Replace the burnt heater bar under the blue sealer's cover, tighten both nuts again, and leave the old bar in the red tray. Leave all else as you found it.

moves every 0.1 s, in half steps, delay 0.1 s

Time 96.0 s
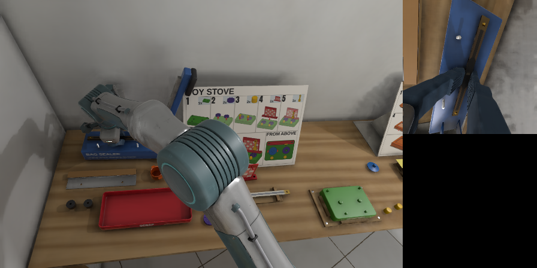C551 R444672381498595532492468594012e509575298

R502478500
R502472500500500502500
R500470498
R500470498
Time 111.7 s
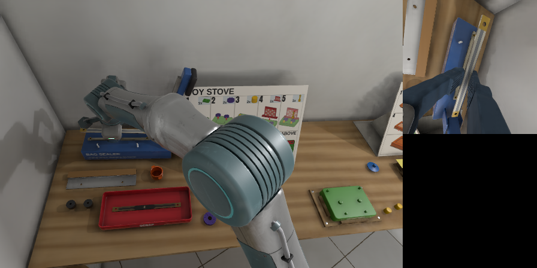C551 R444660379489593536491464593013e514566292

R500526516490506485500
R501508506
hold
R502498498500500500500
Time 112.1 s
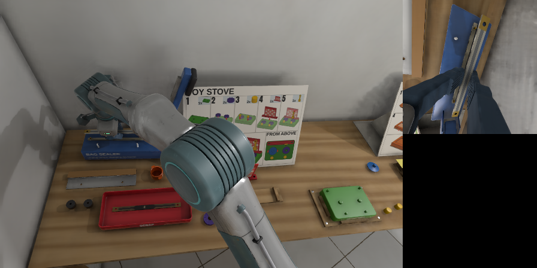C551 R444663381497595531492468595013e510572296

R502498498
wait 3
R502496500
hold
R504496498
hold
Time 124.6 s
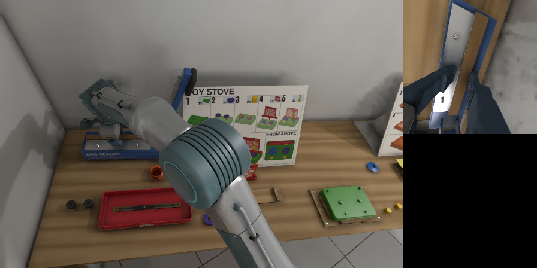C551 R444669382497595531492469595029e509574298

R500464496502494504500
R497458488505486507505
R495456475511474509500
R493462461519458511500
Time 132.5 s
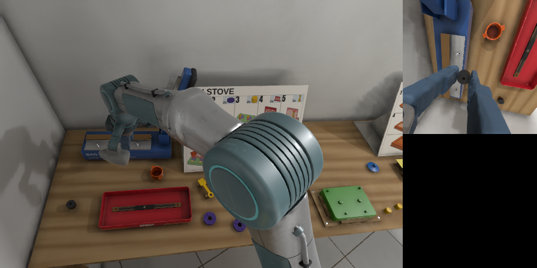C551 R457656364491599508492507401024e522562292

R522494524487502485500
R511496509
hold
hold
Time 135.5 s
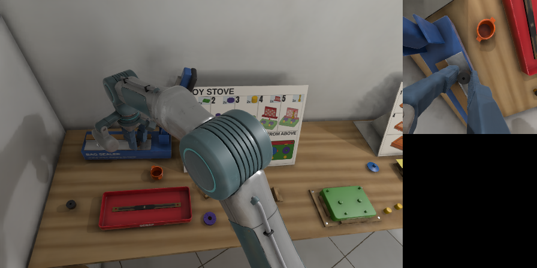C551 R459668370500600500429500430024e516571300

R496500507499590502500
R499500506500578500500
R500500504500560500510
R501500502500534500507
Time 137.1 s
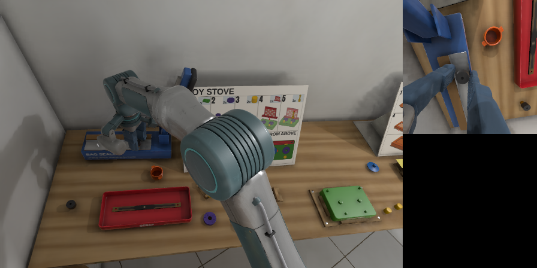C551 R461668368500600500483500401031e517569299

R516498501502384500500
R514498504500382500500
R512500507500386500500
R509502508500404500500
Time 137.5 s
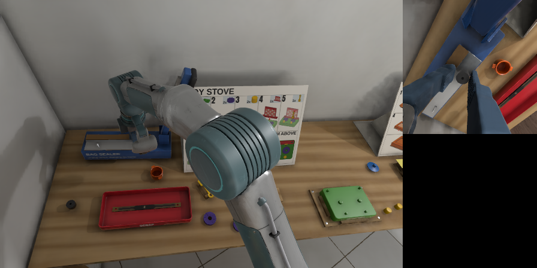C551 R464668369500600500563500422031e519569300

R506498506501426501485
R502496503502458499500
hold
R501498497500498500500
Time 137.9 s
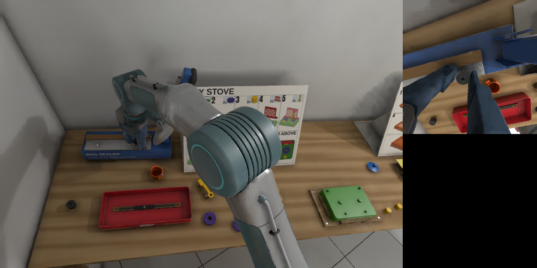C551 R464668371500600500591499458025e519569300

R501498497501506502500
R500498496500528500500
R497498493500556500500
R493498492500586500500
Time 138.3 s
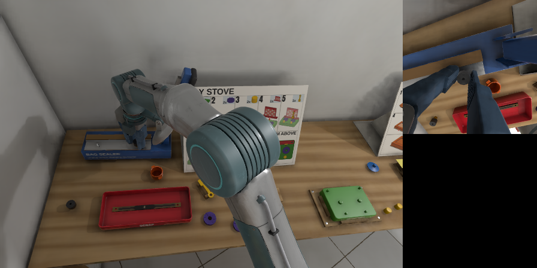C551 R464668370500600500584500446024e519569300

R491498492500606500500
R490498493500614500500
R489498495499616502500
R488498498499616502500
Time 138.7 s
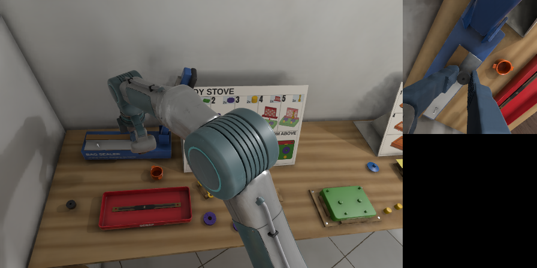C551 R462668369501600500524500403024e518570300

R488498500500616502500
R488498505500616502500
R490498507499616502500
R491498509499616503500
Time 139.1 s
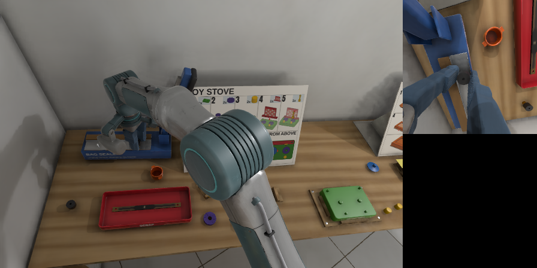C551 R460668369501600500443500418024e516571300

R494498511500614500500
R497498510500596500500
R498498508502574501500
R500498506502542501500
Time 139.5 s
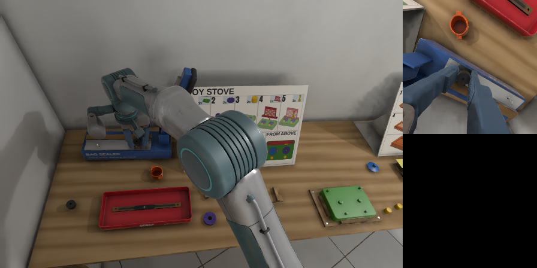C551 R458668371501600499402500479024e515573302

hold
hold
hold
R502498500502500502510
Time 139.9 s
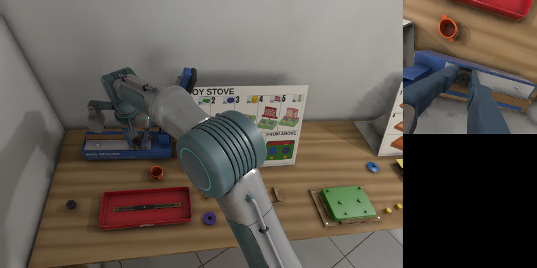C551 R458668371501600500400501492024e515573302

R502498500502500502507
hold
R502498500500498500500
R502496498500484500500
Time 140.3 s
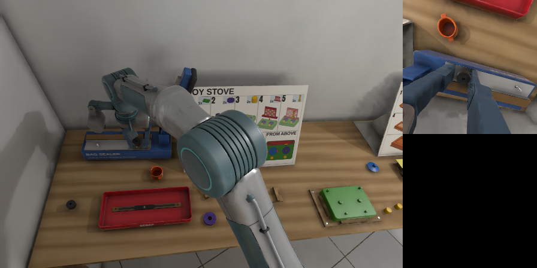C551 R458668372500600500400500492031e515573302

R499494494500458500500
R499494488500428500500
R503494484500404500500
R509496487502390501500
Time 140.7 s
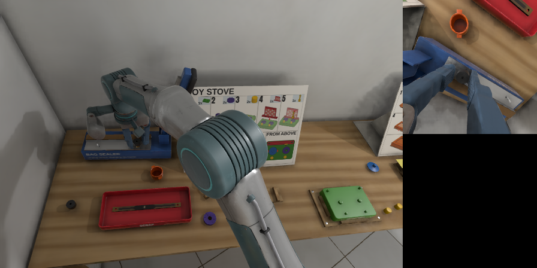C551 R458668370500600500415500447031e516572301

R512498489502384501500
R514498491500382500500
R515498494502382499500
R516498498502384499500
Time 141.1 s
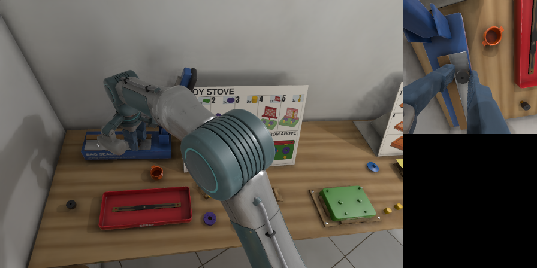C551 R461668368500600500484500401031e517569299

R516498499500384500500
R516498503500384500500
R515500506500384500500
R511500505503394499500
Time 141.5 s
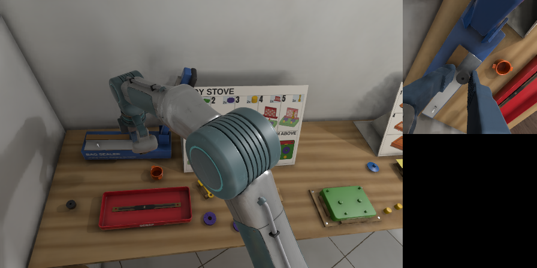C551 R464668369500600499563500422031e519569300

R505500507501412498500
R502496506502442499485
R502498503500474500500
hold
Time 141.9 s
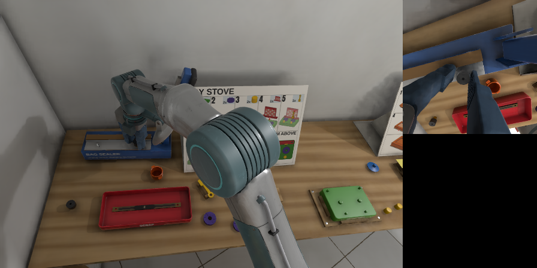C551 R464668371500600500591500458025e519569300

hold
R501498497500516500500
R497498495500542500500
R496498493500572500500
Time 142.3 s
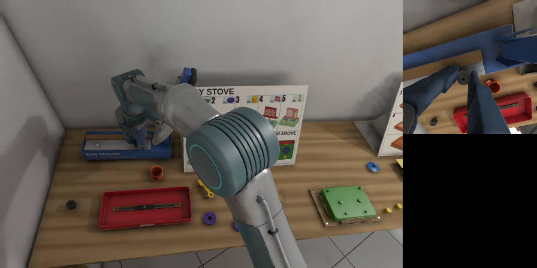C551 R464668370500600500584499446024e519570300

R493498493500596500490
R491498492500610500500
R489498494500616500500
R488498497500616500500
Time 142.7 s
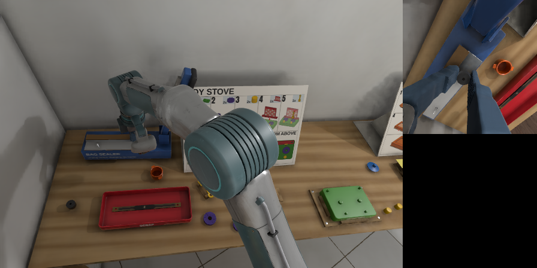C551 R462669369500600500524500403024e518570300

R488498499500616500500
R488498504500616502500
R489498506500616502500
R490498508501616502500
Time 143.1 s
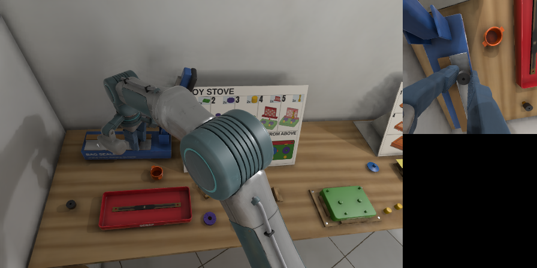C551 R460669369501600500443500418024e516571300

R492498510501618502500
R496498510500606500500
R497498510499586502500
R500498506501558503510
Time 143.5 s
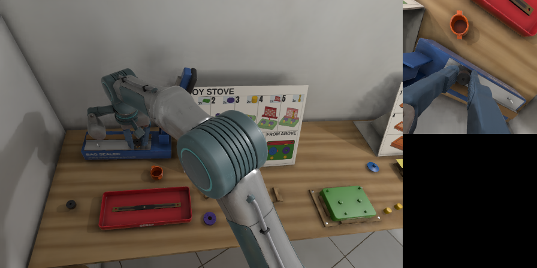C551 R458669371501600499402500479024e515573302

R501498504502528500507
hold
hold
R502496498500498502500
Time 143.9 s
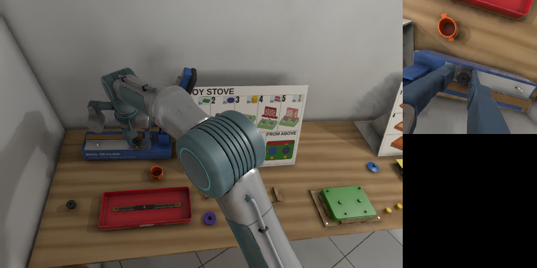C551 R458669372501600500400501492031e515573302

R502496498
R500496496500484500500
R499494492500460500500
R499494490500430500500
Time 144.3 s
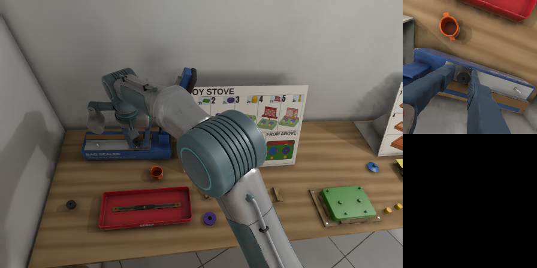C551 R458668371500600500402500479031e515573301

R505494487502404500500
R509498486502388501500
R513498487500384500500
R514498491500384500500
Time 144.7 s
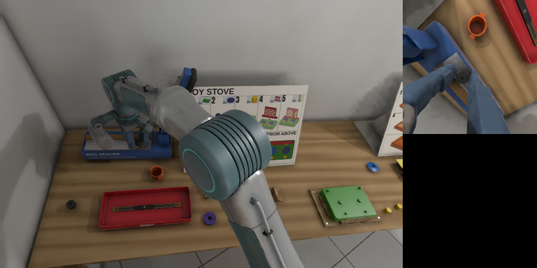C551 R459668369500600500444500417031e516570300

R515496494500382500500
R516496498502382499500
R516498499502384500500
R514498503500384500500
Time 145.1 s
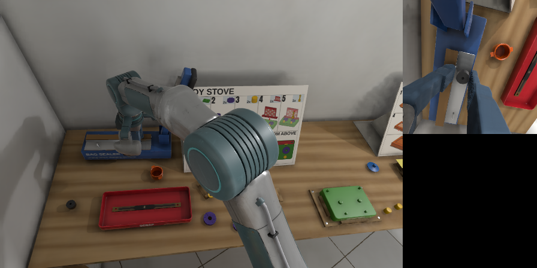C551 R462668368500600500526500403031e518569299

R513500506500384500500
R512502508501394498500
R506500508501412498500
R502498506500442500485
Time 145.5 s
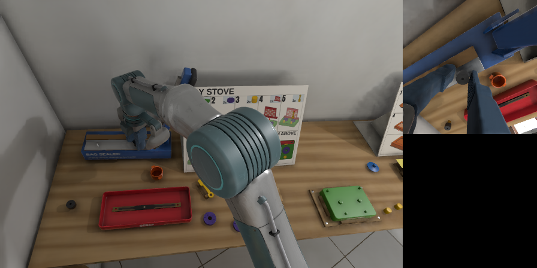C551 R464669370500600500585499448031e519569300

R501496502501474502500
hold
hold
R501496497500516500500
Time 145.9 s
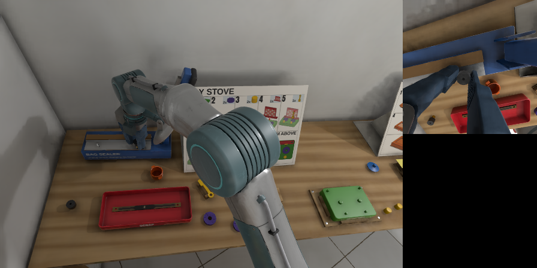C551 R464669371500600500591500458024e519569300

R497496495500542500500
R496498493500572500500
R493498493500596500500
R491498492500610500500
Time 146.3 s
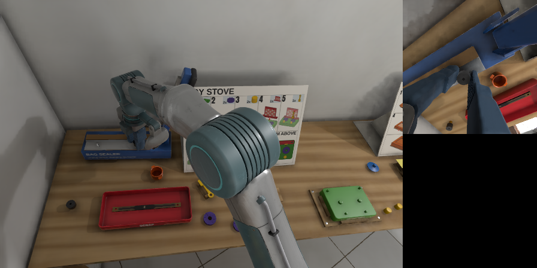C551 R463669369500600500561500421024e518569300

R489498494500616500500
R488498497500616500500
R488498499498616500500
R488498502498616502500
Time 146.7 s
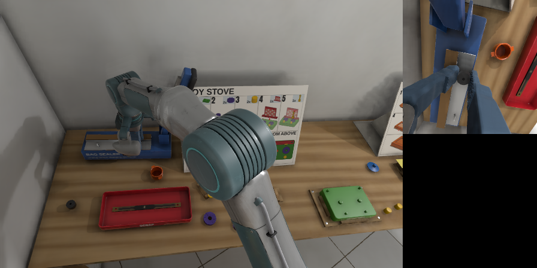C551 R461669369501600500482500402024e517570300

R489498506500616502500
R490498508501616502500
R492498510499618503500
R496498510500606503500
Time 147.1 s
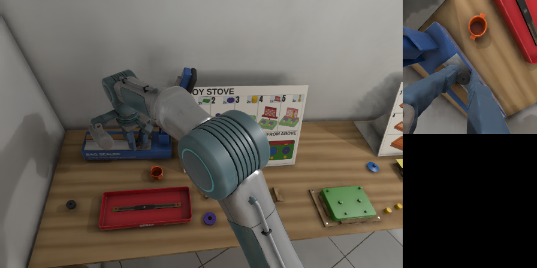C551 R459669370501600500414500449024e516572301

R498498508499586502500
R500498506499558502500
R501498504500528502500
hold
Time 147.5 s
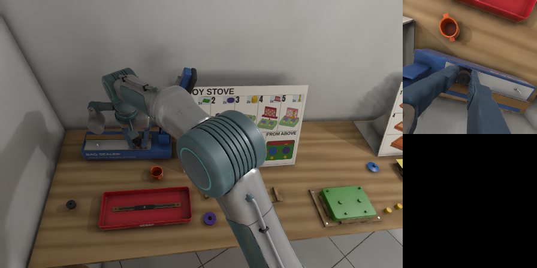C551 R458669371500600499400500492024e515573302

hold
R502498500502498500510
R502498500502498500507
hold
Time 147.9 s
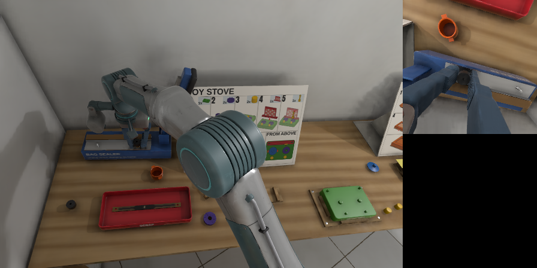C551 R458669371500600500400501492028e515573302

hold
R502496498500496502500
R500494496500472500500
R499492492500444500500
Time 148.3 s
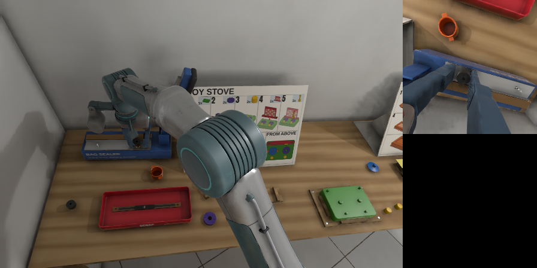C551 R458669371500600500401500484031e515573302

R502494486500414500500
R506496485500394500500
R511498487500386500500
R511498489502384501500
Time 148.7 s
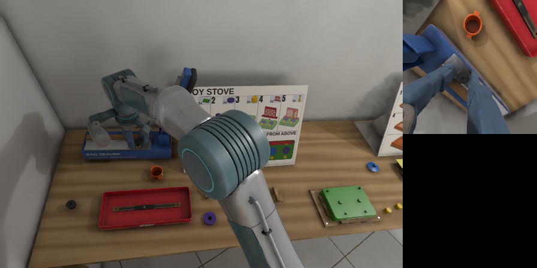C551 R459668369500600500436500423031e516571300

R515498493501384502500
R516496496502384499500
R516498500501384498500
R516498501500382500500
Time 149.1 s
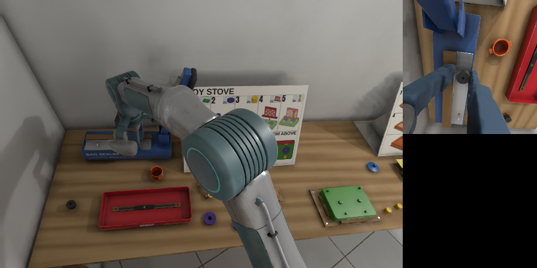C551 R462668368500600500515500401031e518569299

R516500504500382500500
R513500505500386500500
R508500505501404498500
R504498507501426499485
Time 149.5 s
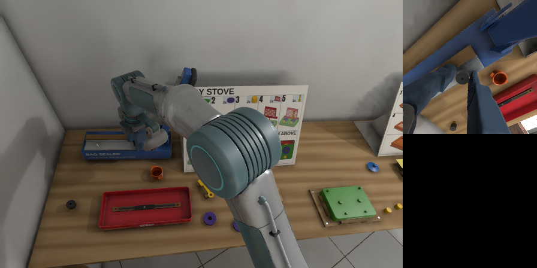C551 R464669370500600499581500442031e519569300

R501498504500458500500
hold
hold
R501498497503506501500
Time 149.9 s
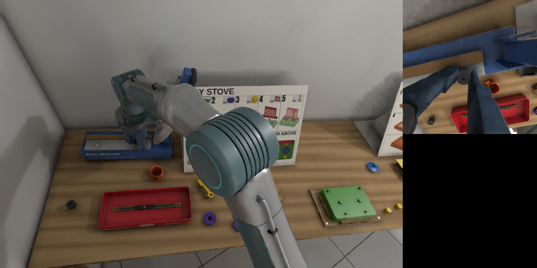C551 R464669370501600499591499458024e519570301

R500498496503528501500
R497498495500556500500
R493498492500586500500
R492498493500606500500
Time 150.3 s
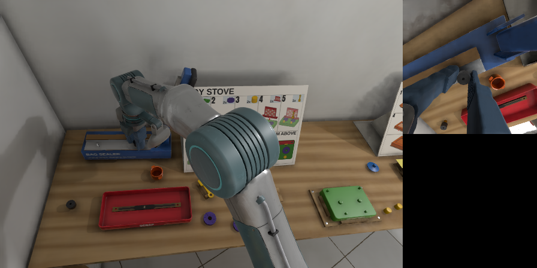C551 R464669370501600500569500428024e518569300

R490498493499614501500
R489498495499616502500
R488498498499616502500
R488498500500616502500
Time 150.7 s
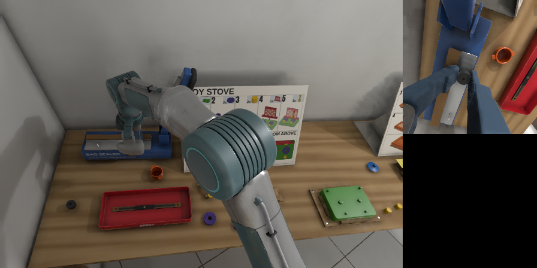C551 R461669369501600500492500400024e517570300

R488498505500616502500
R490498507499616502500
R493498508499616503500
R495498510498614501500
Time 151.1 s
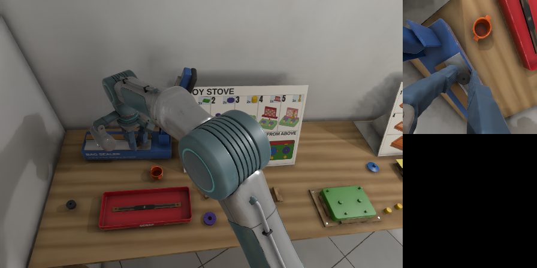C551 R459669370500600500420500440024e516572301

R497498510500598500500
R498498508502574501510
R501498504502542501507
hold
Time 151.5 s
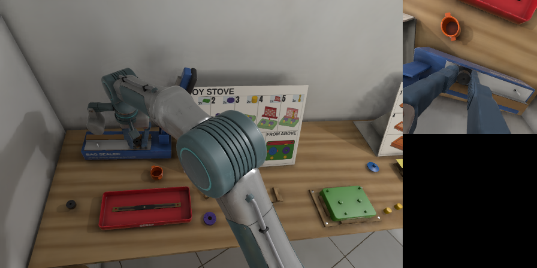C551 R458669371500600500400500491034e515573302

hold
R502496498500494502500
R500494496500472502500
R499494492500444500500
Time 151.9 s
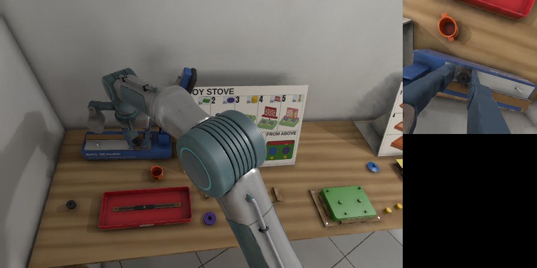C551 R458669371500600500401500484031e515573302

R502494486502414500500
R506496485502394501500
R511496487500386500500
R513498490501384498500
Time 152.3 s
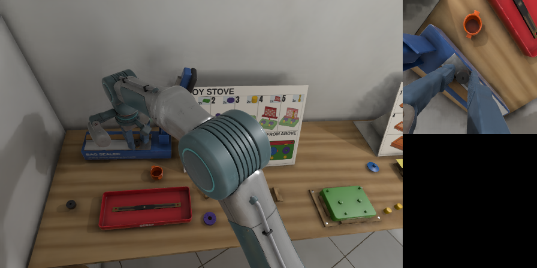C551 R459668369500600500436500424031e516571300

R515498493502384499500
R515496494500382500500
R516498498500382500500
R516498501500384500500
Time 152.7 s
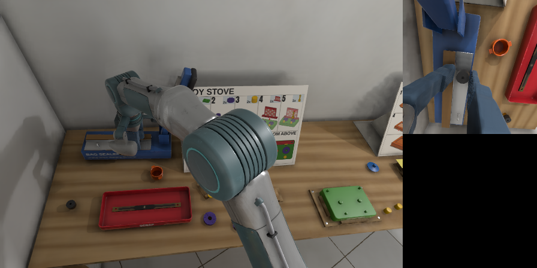C551 R462668368500600500515500401031e518569299

R515498504502384500500
R512500507502386501500
R509500508501404498500
R504500507501426499485
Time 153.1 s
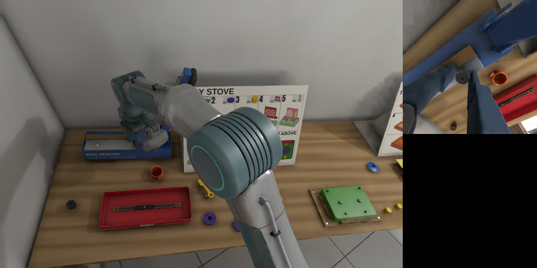C551 R464669370500600500581500442031e519569300

R502498503500458500500
hold
hold
R501496497502506499500
